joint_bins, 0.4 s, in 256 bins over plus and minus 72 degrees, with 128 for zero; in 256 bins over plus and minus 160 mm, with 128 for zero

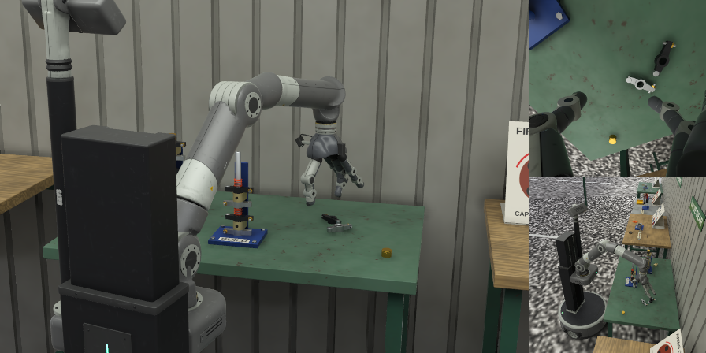R joints 6 37 -7 64 -27 96 -22, 702 -117 123, -2 -2 -100, 94 -33 -1, 96, tips 0 -61 176, 30 125 157, 0 59 178, -30 122 159. Torso joints 540. Base. Camera -1255 -839 757, 87 41 -27, 42 -91 1

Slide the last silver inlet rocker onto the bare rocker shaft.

130 146 122 110 136 128 158 161 128 128 128 128 128 128 128 128 128 128 128 128 128 128 128 128
